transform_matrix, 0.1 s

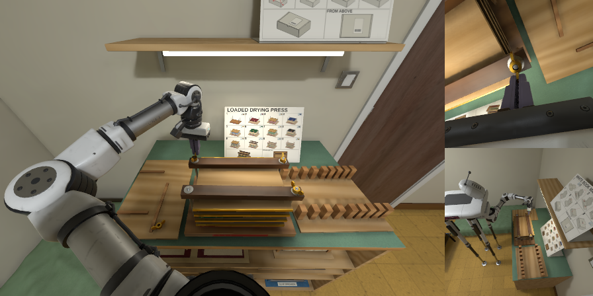R 720 103 221, -1 0 -100, 22 98 0, 3. Base. Head 0 39. Camera 255 0 613, 78 0 -63, 0 -100 0
matrix: -0.976 0.216 -0.007 0.720 0.216 0.976 0.003 0.103 0.008 0.001 -1.000 0.221; gripper: 0.003
base: 0.000 0.000 0.000
head: 0.000 0.680

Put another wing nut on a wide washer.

matrix: -0.946 0.325 -0.007 0.720 0.325 0.946 0.003 0.101 0.008 0.001 -1.000 0.218; gripper: 0.043
